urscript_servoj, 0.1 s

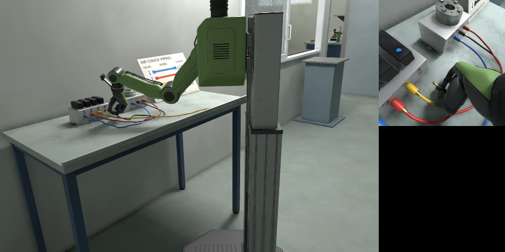R joints 35 16 78 -105 113, 605 -321 893, 41 30 -86, -36 -81 -46, 3, tips 19 33 107, 18 58 107, 6 45 63, -10 43 56. Torso joints 728. Base. Camera 57 1187 1343, 9 -94 -32, -100 -8 -4
servoj([0.6039, 0.2807, 1.3671, -1.8399, 1.9766])
rq_move(246)
set_thumb([0.019, 0.033, 0.107])
set_index([0.018, 0.058, 0.107])
set_middle([0.006, 0.045, 0.063])
set_ring([-0.010, 0.043, 0.056])
set_torso([0.728])
set_base([0.000, 0.000, 0.0000])

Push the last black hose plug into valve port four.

servoj([0.6047, 0.2794, 1.3657, -1.8393, 1.9770])
rq_move(255)
set_thumb([0.019, 0.037, 0.105])
set_index([0.019, 0.052, 0.104])
set_middle([0.006, 0.045, 0.064])
set_ring([-0.010, 0.042, 0.056])
set_base([0.000, 0.000, -0.0002])
